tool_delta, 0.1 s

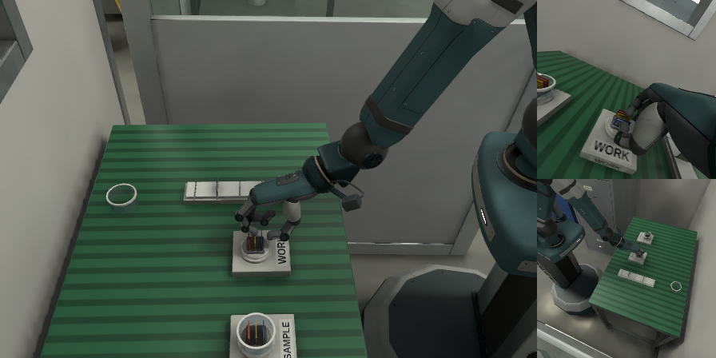R -8 663 515, -26 92 -30, -96 -23 13, 6, tips 18 32 106, 18 62 108, 6 44 72. Base. Camera 713, 1 71 70, 100 -1 0

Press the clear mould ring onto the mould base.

R501501497500500500501t500500500i500500500m500500501
